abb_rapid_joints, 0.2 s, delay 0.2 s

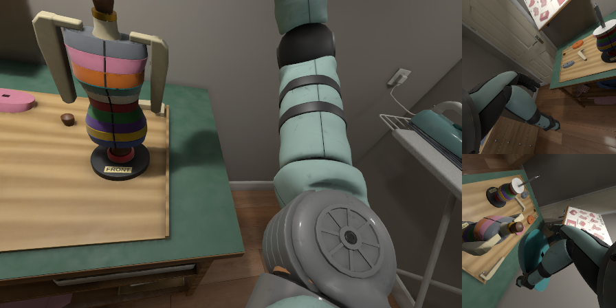R joints 109 84 -29 88 140 -134 33, 526 -353 424, 24 -33 -91, 74 67 -5, 81, tips 14 -8 103, 22 116 87, 3 82 108. L joints 39 106 39 107 144 -121 71, 422 368 407, 17 -1 -99, -98 9 -17, 74, tips 13 4 104, 18 -83 105, 4 -83 106. Torso joints 110. Base. Head -57 34. Camera 206 -74 452, 24 -70 -68, -80 -54 27
T_ROB_R: MoveAbsJ [109.4,84.2,-29.2,88.5,140.0,-134.1,32.5], vmax, fine, tool0;
T_ROB_R: g_MoveTo 80.6;
T_ROB_R: Set_thumb [14.2,-7.7,102.6];
T_ROB_R: Set_index [22.0,116.2,86.6];
T_ROB_R: Set_middle [3.0,82.0,108.2];
T_ROB_L: MoveAbsJ [38.9,105.9,39.3,106.6,143.7,-120.8,71.4], vmax, fine, tool0;
T_ROB_L: g_MoveTo 73.7;
T_ROB_L: Set_thumb [12.8,3.7,104.4];
T_ROB_L: Set_index [17.7,-82.7,105.2];
T_ROB_L: Set_middle [3.7,-82.5,105.6];
Set_torso [110.2];
Set_base [0.0,0.0,0.0];
Set_head [-57.4,34.3];

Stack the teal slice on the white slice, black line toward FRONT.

T_ROB_R: MoveAbsJ [110.4,83.2,-29.9,88.5,139.6,-134.1,33.4], vmax, fine, tool0;
T_ROB_R: g_MoveTo 79.0;
T_ROB_R: Set_thumb [12.7,2.1,104.5];
T_ROB_R: Set_index [22.1,117.2,85.3];
T_ROB_R: Set_middle [3.7,66.5,107.5];
T_ROB_L: MoveAbsJ [38.9,105.9,39.3,106.6,143.7,-120.9,71.4], vmax, fine, tool0;
T_ROB_L: g_MoveTo 74.1;
T_ROB_L: Set_thumb [13.0,3.7,104.4];
T_ROB_L: Set_index [17.7,-82.4,105.3];
T_ROB_L: Set_middle [3.7,-82.4,105.6];
Set_base [0.1,0.1,0.0];
